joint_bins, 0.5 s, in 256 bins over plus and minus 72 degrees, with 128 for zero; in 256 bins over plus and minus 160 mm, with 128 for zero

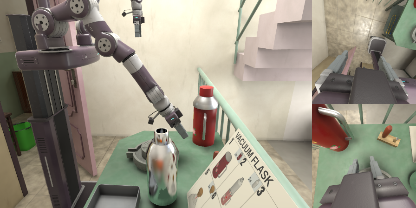R joints 6 71 65 10 77 5 -90, 601 -228 121, 55 3 -83, 13 -99 5, 36. L joints 34 14 -5 117 0 54 -34, 341 378 545, 0 0 -100, 0 -100 0, 94. Torso joints 934. Base. Camera 520 -1014 539, -5 94 -33, 100 4 -2

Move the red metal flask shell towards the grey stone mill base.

128 128 127 130 43 107 213 97 128 128 128 128 128 128 128 255 128 128 128 128
